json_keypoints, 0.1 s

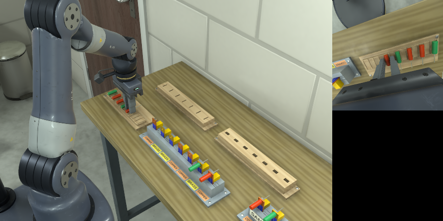R 413 181 32, 0 0 -100, 8 100 0, 17. Base. Camera -112 -703 827, 47 62 -62, 77 -63 -4
{"arm": {"points": [413.0, 181.2, 151.6, 411.2, 162.8, 31.6, 414.3, 199.5, 31.6]}, "base": [0.0, 0.0, 0.000]}

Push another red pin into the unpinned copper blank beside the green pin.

{"arm": {"points": [411.9, 180.7, 151.0, 411.5, 171.3, 31.0, 413.2, 191.2, 31.0]}, "base": [0.0, 0.2, 0.000]}
